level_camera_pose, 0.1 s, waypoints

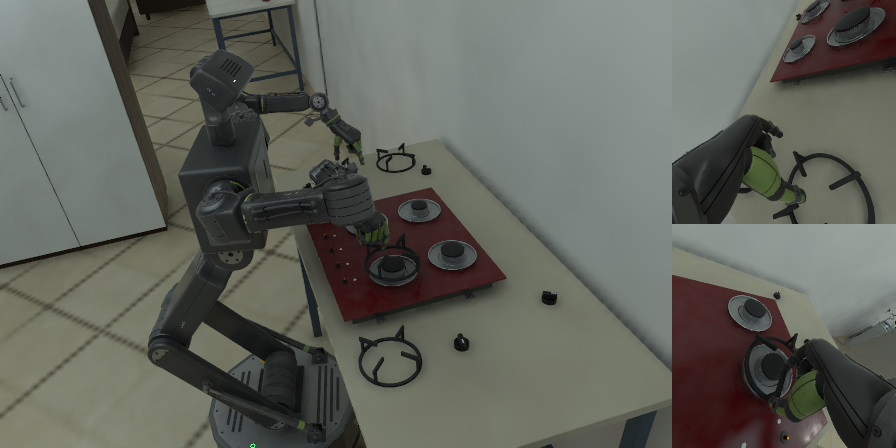R 1 855 1155, 3 100 -2, 86 -4 -51, 26, tips 14 18 124, 14 74 125, 6 45 62, -10 43 56, -22 42 51. L -54 896 1719, 1 100 0, -86 0 51, 59, tips 15 4 124, 15 -97 125, 6 -44 74, -10 -40 66, -22 -39 60. Base. Camera 983, -6 56 83, 99 11 0
R500714539503600498586496449026t500500500i500500500m500500500r500500500l500500500 L487724680501600500414500551059t500500500i500500500m500500500r500500500l500500500 B500500500

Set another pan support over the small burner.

R500715539504600497586495449011t503526494i505474493m500499501l501500500 L486727679500600500415500552038t500485500i500514500m500501501r500500499
